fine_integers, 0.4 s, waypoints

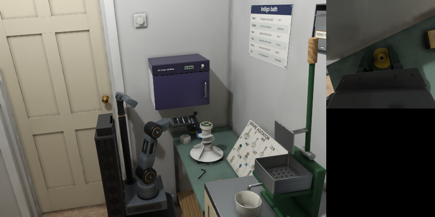R 483 310 29, 21 70 -68, 96 -28 0, 38. Base. Camera 8 -1577 963, 12 93 -36, 99 -15 -6
48316,30996,2899,-20139,-15062,-8784,3765,0,0,0

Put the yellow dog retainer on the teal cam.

48302,31019,2671,-20172,-15144,-8818,1365,-1,0,0
